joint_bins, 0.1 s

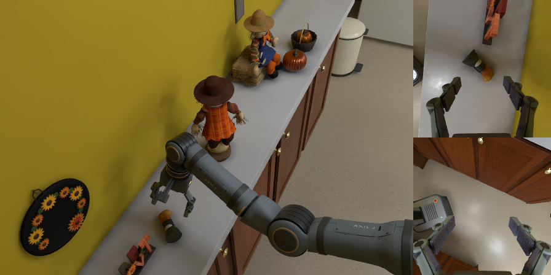R joints 45 14 73 36 -108 117, 635 -230 89, 18 39 -91, 93 -37 2, 106. L joints 49 49 47 11 -99 109, 478 698 89, -11 33 -94, 58 79 21, 88. Torso joints 756. Camera -58 639 999, 63 -9 -77, -27 -96 -10

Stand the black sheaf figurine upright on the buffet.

128 128 128 128 128 128 255 131 126 116 125 137 126 211 128
